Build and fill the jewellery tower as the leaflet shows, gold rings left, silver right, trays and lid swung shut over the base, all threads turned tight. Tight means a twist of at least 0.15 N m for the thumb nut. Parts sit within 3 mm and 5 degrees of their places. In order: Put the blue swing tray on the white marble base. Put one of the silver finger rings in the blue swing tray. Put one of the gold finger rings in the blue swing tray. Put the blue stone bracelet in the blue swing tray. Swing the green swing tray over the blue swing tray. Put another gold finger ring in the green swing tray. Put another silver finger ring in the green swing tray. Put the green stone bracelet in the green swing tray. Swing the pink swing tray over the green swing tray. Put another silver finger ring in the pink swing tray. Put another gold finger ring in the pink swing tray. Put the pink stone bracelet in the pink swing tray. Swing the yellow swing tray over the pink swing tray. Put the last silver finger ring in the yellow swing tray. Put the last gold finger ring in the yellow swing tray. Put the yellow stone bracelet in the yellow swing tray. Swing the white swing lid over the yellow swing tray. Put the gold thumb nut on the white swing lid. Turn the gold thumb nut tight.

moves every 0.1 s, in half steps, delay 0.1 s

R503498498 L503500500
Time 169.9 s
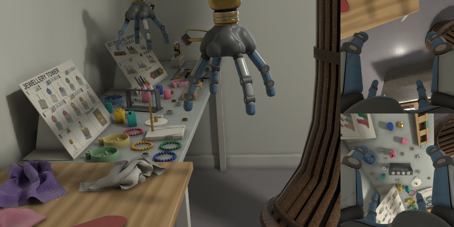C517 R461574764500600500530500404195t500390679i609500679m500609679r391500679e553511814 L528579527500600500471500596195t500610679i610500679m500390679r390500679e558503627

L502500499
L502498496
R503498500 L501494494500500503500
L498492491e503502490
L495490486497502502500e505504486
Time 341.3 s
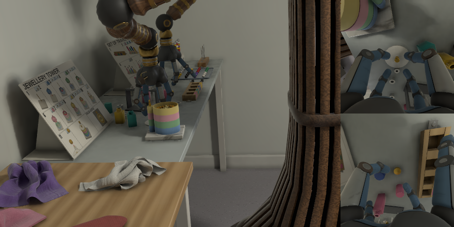C517 R486628801500600500546500411109t500435683i627500672m500564683r373500671e568495819 L471630691500600500412500452060t500540679i540500679m500460679r460500679e457524594

Rt500468495i487500505m500533495
hold
hold
Rt500497499
Rt500499499 L503502498t500496500i496500500m500504500r504500500
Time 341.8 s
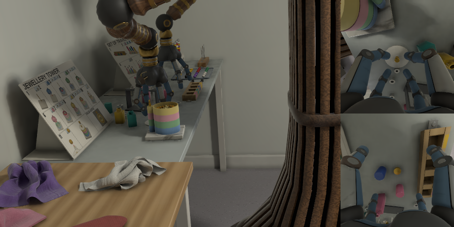C517 R486628801500600500546500411195t500390679i610500679m500610679r390500678e568495819 L471630691500600500412500452060t500540679i540500679m500460679r460500679e457524594

L503516498t500491500i491500500m500509500r510500500
Rt500501500 L503528500500502500500t500488500i488500500m500512500r512500500
L503532500t500488500i488500500m500512500r513500500
L503526498t500488500i488500500m500513500r513500500
L500516497t500488500i487500500m500513500r513500500
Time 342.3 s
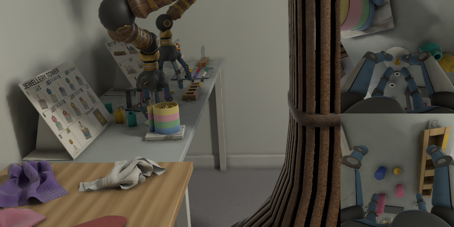C517 R486628801500600500546500411195t500390679i610500679m500610679r390500678e568495819 L472635691500600499412500453037t500527679i529500679m500471679r472500679e458528595

L500508497t500489500i487500500m500513500r512500500
Lt500495498i492500496m500508496r508500496
L503500498t500488492i482500488m500519488r519500488
Lt500479485i471500478m500529478r530500478
Lt500476484i467500476m500533476r534500475
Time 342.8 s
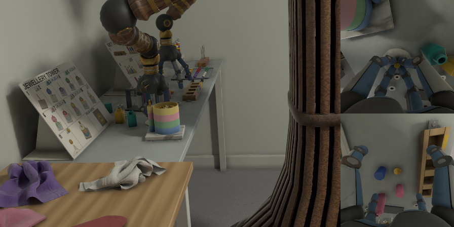C517 R486628801500600500546500411195t500390679i610500679m500610679r390500678e568495819 L472638691500600500412500453011t500515678i516500678m500485678r485500678e459529595

Li467500476m499533476
L502492499
L502484496
L502470493502494499500
L503454488502486499500e492478486
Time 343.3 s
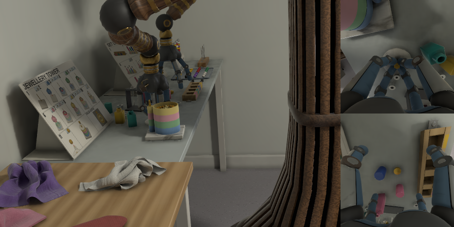C517 R486628801500600500546500411195t500390679i610500679m500610679r390500678e568495819 L472636691500600500412500453008t500514677i515500677m501486677r487499677e458528593

L507434477500472500500
L512418466500458500500
L516414455500446500500
L516416448500436500500e496478448
L516422445499432498500
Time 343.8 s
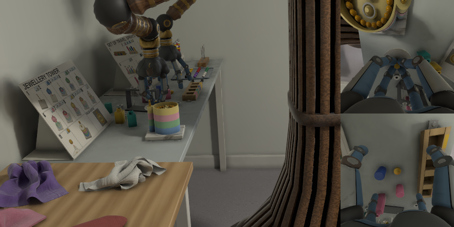C517 R486628801500600500546500411195t500390679i610500679m500610679r390500678e568495819 L474616683500600501435500424008t500514677i515500677m501486677r487499677e456521580

L516434445499430498500
L518450444499428498500
L518464441499424498500e512510446
L520474440499424498500e514514446
L520480440499426498500e519522445
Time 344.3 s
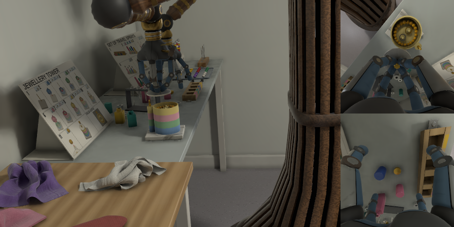C517 R486628801500600500546500411195t500390679i610500679m500610679r390500678e568495819 L478602669500600501491501400008t500514677i515500677m501486677r487499677e458521567

L518486441499426498500e523528447
L516492445499432498500
L515500453499444498500r533502476
L513504465498456501500
L509506476498470501500
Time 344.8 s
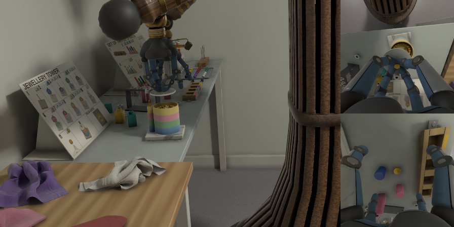C517 R486628801500600500546500411195t500390679i610500679m500610679r390500678e568495819 L483600654500600501556501417008t500514677i515500677m501486677r487500677e466530550

L506506485499484498500
L502502493499494498500
hold
hold
hold
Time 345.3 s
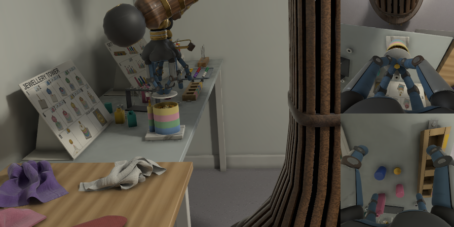C517 R486628801500600500546500411195t500390679i610500679m500610679r390500678e568495819 L484601652500600500565500424008t500514677i515500677m501486677r487500677e467532549

hold
L503508498501498502500
L503518498
L503522498500498500500
L502522496
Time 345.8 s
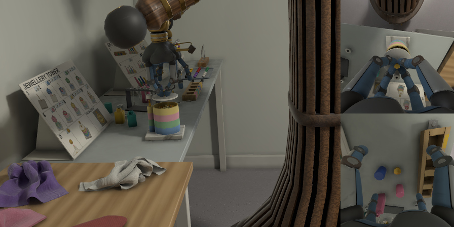C517 R486628801500600500546500411195t500390679i610500679m500610679r390500678e568495819 L484603652500600500566500425008t500514677i515500677m501486677r487500677e468533549

L502522496e503504500
L502520499
L502516499
L503512498
L503506498
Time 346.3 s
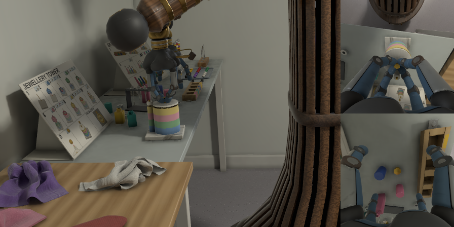C517 R486628801500600500546500411195t500390679i610500679m500610679r390500678e568495819 L484609652500600500566500425008t500514677i515500677m501486677r487500677e469535549

L503502498
hold
hold
R503502498t500506500i494500500m500494500r506500500 Lt500477484i468500477
R503506498t500512500i488500500m500489500r512500500
Rt500512500i488500500m500489500r512500500
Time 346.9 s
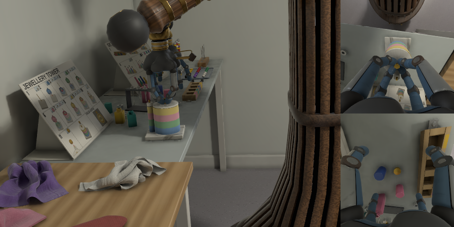C517 R486629801500600500546500411186t500397679i603500679m500603679r397500679e568495819 L484610652500600500566500425008t500514677i515500677m501486677r487500677e469535548

Rt500509500i489500500m500489500r512500500
R502500499t500505500i488500500m500489500r512500500
R502502499t500504500i488500500m500489500r512500500
R502506496t500505500i488500500m500489500r512500500
R502506496t500507500i488500500m500489500r512500500
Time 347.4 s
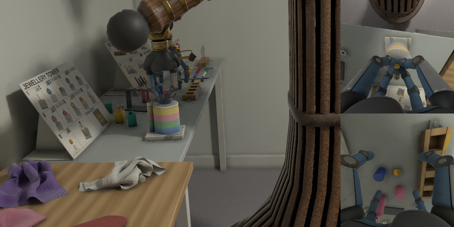C517 R486630801500600500546500411160t500408679i586500679m500587679r414500679e568496819 L484610652500600500566500425008t500514677i515500677m501486677r487500677e469535548

R503506498t500508500i488500500m500489500r512500500
R502506499t500509500i488500500m500489500r512500500
R503508498t500509500i488500500m500489500r512500500
R503508498t500509500i488500500m500489500r512500500
R502508499t500510500i488500500m500488500r512500500
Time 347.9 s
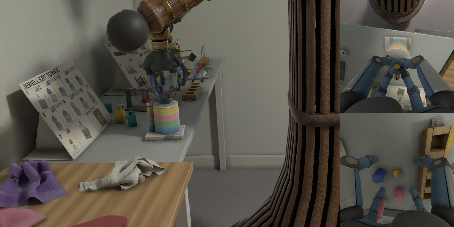C517 R487633801500600500546500411130t500421679i568500679m500571679r432500679e567498819 L484610652500600500566500425008t500514677i515500677m501486677r487500677e469535548

R502506499t500509500i488500500m500488500r512500500
R502506499t500511500i488500500m500488500r512500500
R502508499t500512500i488500500m500487500r512500500
R502508496t500512500i488500500m500487500r512500500
R502506496t500512500i488500500m500487500r512500500
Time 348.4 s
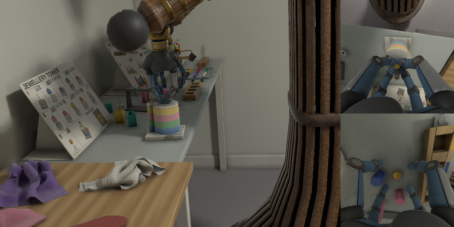C517 R487635801500600500546500411094t500438679i550500679m500552679r450500679e567500819 L484610652500600500566500425008t500514677i515500677m501486677r487500677e469535548

R500506497t500512500i487500500m500487500r512500500
R502506499t500512500i487500500m500486500r512500500 Li469501478m499532477r533503476
R502506499t500512500i487500500m500486500r512500500
R502504499t500512500i487500500m500486500r513500500
R502502499t500513500i487500500m500486499r513500500
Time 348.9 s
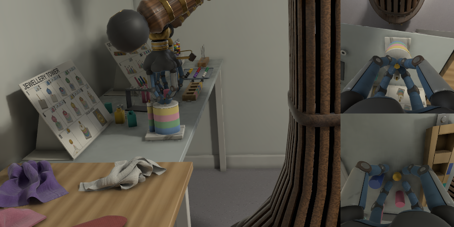C517 R487638801500600500546500411051t500460679i529500680m500530680r470500679e567502819 L484610652500600500566500425008t500514677i515500677m501486677r487500677e469535548

R502502499t500513500i487500499m500486499r513500499
R502502499t500513500i493500499m500493499r507500499
R502502499t500513500i498500499m500498499r502500499
R502500499t500510500i496500499m500497499r503500499
Rt500500498i491500496m500492496r508500496
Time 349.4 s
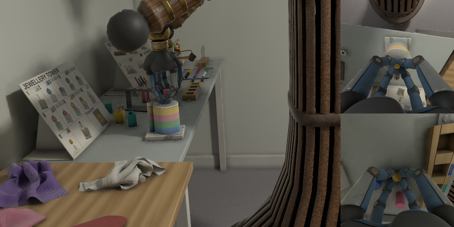C517 R487639801500600500546500411023t500478680i521500680m500521679r478500680e566503819 L484610651500600500566500425008t500514677i515500677m501486677r487500677e469535548

Rt500503495i485500492m500485493r515500493
Rt500508493i479500488m500479489r521500489
Rm500482490 L503500498t500482488i476501484m499525483r526503482
R502492496i481502490m500484491r519502490 L503502498t500494496i491500495m500509495r509501495
R502486496t500508495 Lt500501500i501500500m500499500r499500500
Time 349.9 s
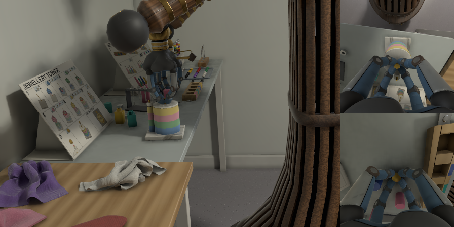C517 R487639801500600500546500411020t500477677i519499679m500517678r480499679e566503819 L484610652500600500566500425008t500514677i515500677m501486677r487500677e469535548

R501470494e497478502 Lt500501500i501500500m500499500
R502454489500496500500e497468502 Lt500502500i502500500m500499500r498500500
R497432470500488500500e497454502 Lt500502500i502500500m500498500r498500500
R494418446500480500500e488442501 L500498497t500506500i506500500m500494500r493501500
R493426418500470500500e476448498 L500496497t500508501i508500501m500492501r491501501
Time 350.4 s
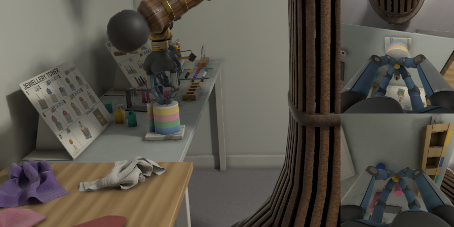C517 R486627797500600500552500414020t500477677i519499679m500517678r480499679e567495819 L484610652500600500566500425014t500517677i518500677m500483677r484499677e469536548

R488440396499460498500e458464494 L500490497m500492501r491501501
R487456384499456498500e443476491 L500476490t500503501i503500501m500496501r496500501
R486466380499454498500e433482488 L496464478m500499501
R485470378499454498500e425492484 L489470446
R487470377500454500500e419492479 L483488412
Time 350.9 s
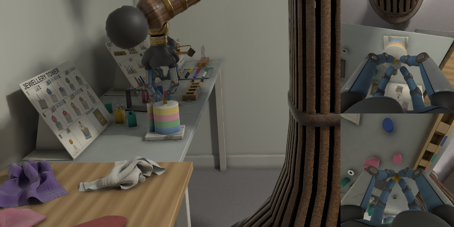C517 R483614768500600500580500440020t500477677i519499679m500517678r480499679e556485817 L483604648500600500566500425030t500524678i525500678m500475679r475500678e469533546

R487468377500454500500t500507497m501484491 L477504387
R488470378499454498500 L474516374e567472381
R486476380499454498500 L473522372e574466383
R486480380498454501500 L473522375e578464395
R488482378498454501500 L473522375e583464404
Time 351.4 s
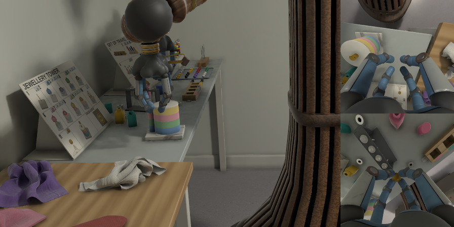C517 R479606735500600501598500480020t500477677i519499679m500517678r480499679e533483809 L476607617500600501566500425030t500524678i525500678m500475679r475500678e485525517

R486484380499454498500i480501489r519501489 L472520378e585464413
R488486378499454498500 L477518394e573472434
R487488377500454500500 L483514415e555474453
R485488378498452501500 L491510442
R485488381498452501500 L493504465
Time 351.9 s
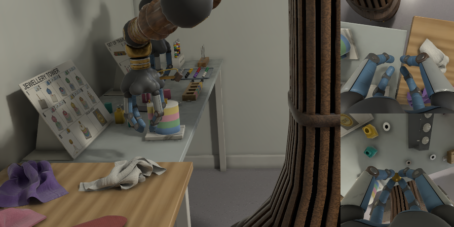C517 R475603701500600501597500524020t500477677i519498679m500517678r480499679e505484792 L470613588500600500566500425030t500524678i525500678m500475679r475500678e506517495

R487488381498454501500e416506406 L497500487
R487488381497454500500e420502395
R487488384500454500500
R490490387498456501500
R492498403498464501500 L503498500
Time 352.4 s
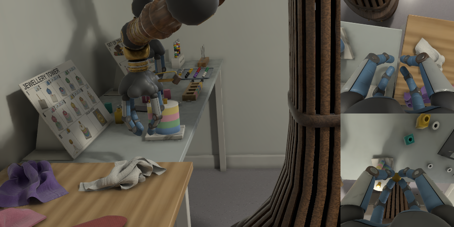C517 R471600665500600501574500567020t500477677i519498679m500517678r480499679e480486760 L469613585500600500566500425030t500524678i525500678m500475679r475500678e510515493

R493506425498470501500 L504498502
R495506451498480501500e478508451
R498506471498488501500
R500502487
hold
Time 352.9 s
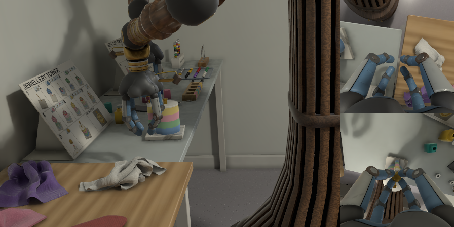C517 R470602652500600501562500579020t500477677i519498679m500517678r480499679e474488748 L469613585500600500566500425030t500524678i525500678m500475679r475500678e510515493

hold
hold
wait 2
R502500503
R504500505 L502498506
R504500505t500506497i479502488r519500489
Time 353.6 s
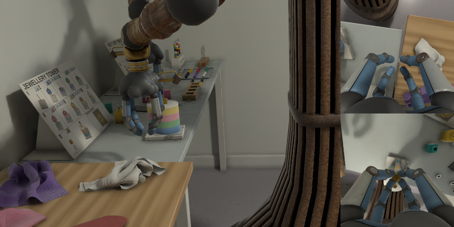C517 R470602652500600500562500579020t500477677i519498679m500517678r480499679e474489747 L469613585500600500566500425030t500524678i525500678m500475679r475500678e510515493

hold
R502498503
hold
hold
R502506503
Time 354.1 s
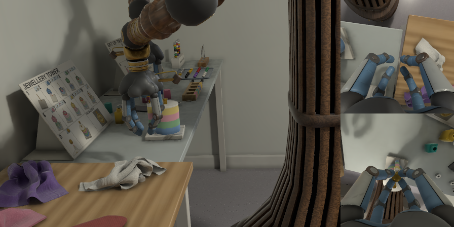C517 R470602653500600500562500579020t500477678i519498679m500517678r480498679e474489748 L469613586500600500566500425030t500524678i525500678m500475679r475500678e509515493

R504514505
R504516505
R502514503
R502514503
R502512503
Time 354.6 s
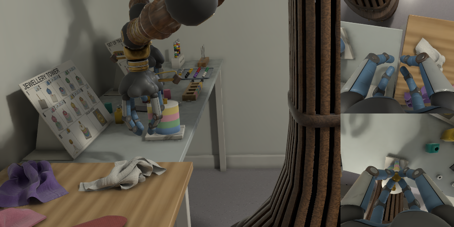C517 R470606653500600500562500579020t500477678i519498679m500517678r480498679e474491748 L469613586500600500566500425030t500524678i525500678m500475679r475500678e509515493

hold
R501500502
hold
hold
R500500500500512500500i480501488r520501489
R500500497500530500500
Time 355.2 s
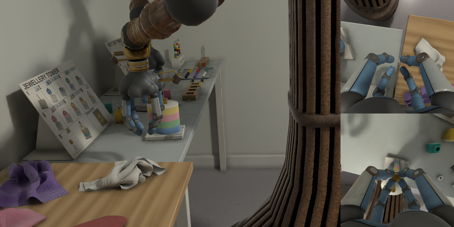C517 R470607653500600500563500578020t500477678i519498679m500517678r480498679e474492748 L469613586500600500566500425030t500524678i525500678m500475679r475500678e509515493

R500502497500558500500e500514500
R499502498498582501500
R499502498498592501500i480500489
R500502500500594500500t500505498r520499489e505532506
R498502501500596500500
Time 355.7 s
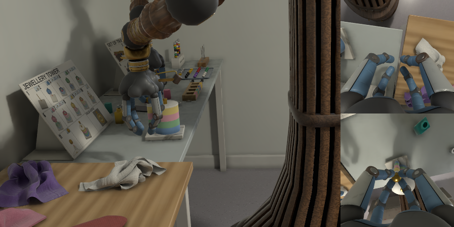C517 R470607653500600500597500524020t500477677i519498679m500517678r480499679e475497749 L470613586500600500566500425030t500524678i525500678m500475679r475500678e509515494

R498504501500596500500
R498504501500594500500e506532505
R500504503500594500500
R500502503501594502500i479501488
R500502503501596502500e509536508
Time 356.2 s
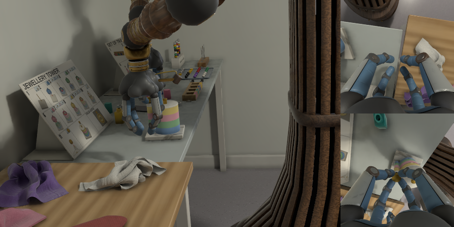C517 R470607652501600500580499439020t500477678i519498679m500517678r480499679e477505752 L470613586500600500566500425030t500524678i525500678m500475679r475500678e509515493

R499504506501596502500
R499502506500594500500
R499502506500594500500e513540507
R502502506501596502500
R502504506501596502500e512538503
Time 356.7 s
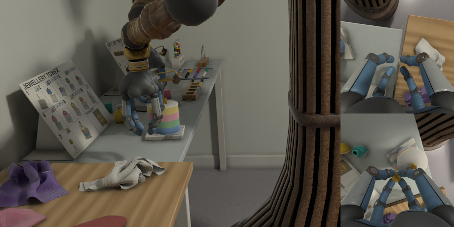C517 R470607652500600500494500400020t500477678i519498679m500517678r480499679e481518754 L469613586500600500566500425030t500524678i525500678m500475679r475500678e509515493

R502504506500594500500
R505502506500594500500e516542505
R505504506500594500500e517544502
R505504506500594500500r521499488e517546499
R506502505500594500500e519548498
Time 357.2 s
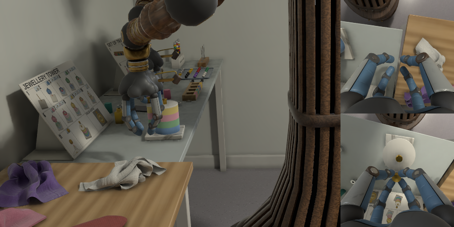C517 R469607653500600500424500435020t500477678i519498679m500517678r480498679e484526756 L469613586500600500566500425030t500524678i525500678m500475679r475500678e509515494

R508502504500594500500e520548497
R507504502500594500500e521550494
R508502501500594500500
R508502501500594500500e523550490
R508502501500594500500
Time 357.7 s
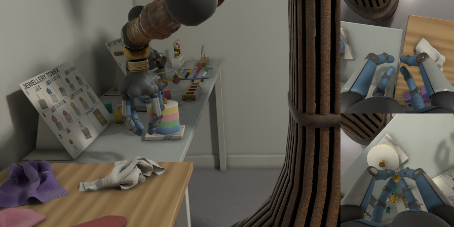C517 R469607653499600500402499517020t500477678i519498679m500517678r480498679e490539755 L469613586500600500566500425030t500524678i525500678m500475679r475500678e509515493

R510502500500594500500e527554487
R509502498500594500500e528554484
R509502498500594500500i479500488e528552481
R508502497499586498500e527550482
R508502497500570500500e524542482
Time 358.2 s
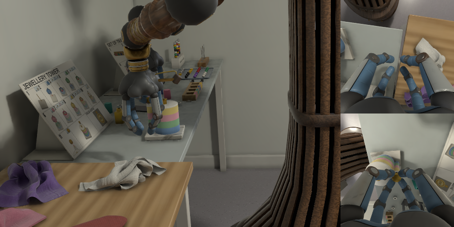C517 R469607654500600500451500587020t500477678i519498679m500517678r480498679e497553752 L469613586500600500566500425030t500524678i525500678m500475679r475500678e509515493

R508502497500540500500e513526487
R508502497500514500500
Rr521498488
Rm500485492
Rt500504498i484500492m500488494r516499492 L504500502t500504501i503500501m500497500r497500501
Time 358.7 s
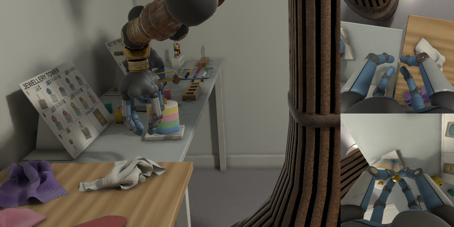C517 R469607653500600500475500597020t500477678i519498679m500517678r480498678e500559750 L469613586500600500566500425030t500524678i525500678m500475679r475500678e509515493

R506502498t500501499i494500497m500496498r505500497 L510500507500498500500t500509501i509500501m500491500r491500501
R505502496499492498500t500499500i501500500m500501500r499500500 L518502514500494500500t500514500i514500500m500486500r486500500
R505502496499478498500t500499500i501500500m500501500r499500500 L523504520500492500500t500516500i517500500m500483500r483500500
R506500498500462500500t500498500i502499500m500501499r499500500 L527506525499490498500t500517500i518500500m500482500r482500500
R504496499500438500500t500497500i502499499m500501499r498500499e477460513 L536508531497488500500t500517500i519500500m500481500r481500500
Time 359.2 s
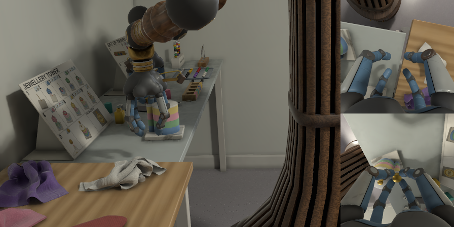C517 R469607653500600500464500593024t500476678i521499679m500520679r479499679e500558750 L473614589500600500569500428062t500542679i540500679m500460679r460500679e509518494

R503494500500418500500t500495500i505500499m501505499r494500500 L543510537497486500500t500517500i519500500m500481500r481500500
R503494500500410500500t500497500i507501499m501508499r494501500e469446516 L547510542499486498500t500517500i519500500m500481500r482500500
R503496500499408498500t500499501i505501500m501508500 L551510544499484498500t500517500i518500500m500482500r482500500
R502498503499408498500m500504501e474448512 L551510544499482498500t500518500i518500500m500482500r482500500
R502500503499410498500 L552512546499482498500t500518500i518500500m500482500r482500500
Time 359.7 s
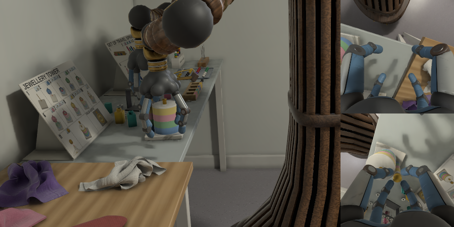C517 R470607653500600501405500532038t500472679i528499678m500529679r473499678e491542754 L486617600502600499580498440124t500572679i571500679m500429679r429500679e506530501

R501498502499410498500i500501500m500499500e478452507 L554514547499484498500t500517500i518500500m500482500r482500500
R501498502499410498500m500499500 L554514547499486498500t500517500i518500500m500482500r482500500
R501498502500410500500e480454507 L555512546499486498500t500513499i517500499m500483499r483500499
R501498502500410500500 L555512546499488498500t500510499
R501498502500408500500e481454502 L552512546499492498500
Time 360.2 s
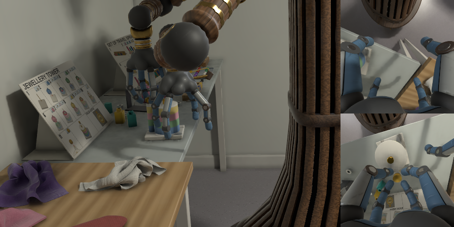C517 R469607653500600501414500449037t500472679i528500678m500528679r472499679e485530755 L500621613504600498588496452175t500597679i598500679m500402679r402500679e503545511

R504498502499408498500 L551512544498496497500t500503500i502500500m500498500r498500500
R502498503499410498500 L546512540
R501498502500410500500e486462498 L541512537
R501498502500410500500 L537514532
R503498500500410500500e485458494 L533514527500500497500
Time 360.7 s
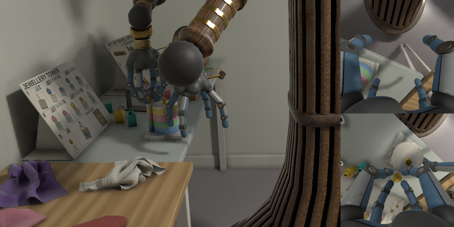C517 R469607653500600500475500403037t500472679i528500678m500528679r472499679e482521755 L511625623505600497589494454180t500600679i600500679m500400679r400500679e501554520

R503498500500410500500 L525512519
R503498500500408500500 L518510514
R503498500499408498500e491468494 L513510510
R501498502500410500500 L509510508
R501498502500410500500e490466490 L506516505
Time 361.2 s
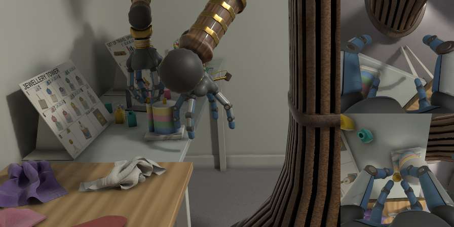C517 R469607653500600500564500423037t500472679i528500678m500528679r472499679e478509752 L516628627506600497588493454180t500600679i600500679m500400679r400500679e501559526

R503498500500410500500 L504520502
R503500500500410500500e491466492 L503520500
R501498502500408500500 L501518502
R501498502500408500500 L501514502
R503498500499410498500e495478494 L503510500
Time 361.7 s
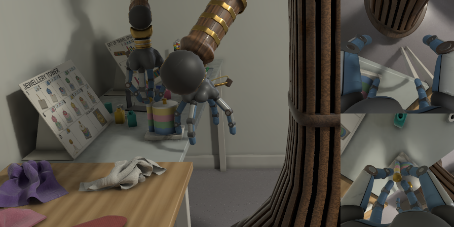C517 R469607653500600501600500500037t500472679i528500678m500528679r472499679e476500750 L516633627506600497589493454180t500600679i600500679m500400679r400500679e502560526

R502498503499410498500 L503508500e494496502
R501498502500410500500
R501500502500410500500e494476489 L500506500
R501500502498410501500
R501498502498418501500e497476492 Lm500500501
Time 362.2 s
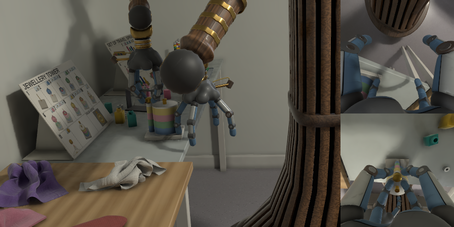C517 R469607653500600500565500576037t500472679i528500678m500528679r472499679e474493747 L516634627504600498589496454180t500600679i600500679m500400678r400500679e501560526

R501498502500432500500 Lm500500501
R503498500500460500500
hold
hold
hold
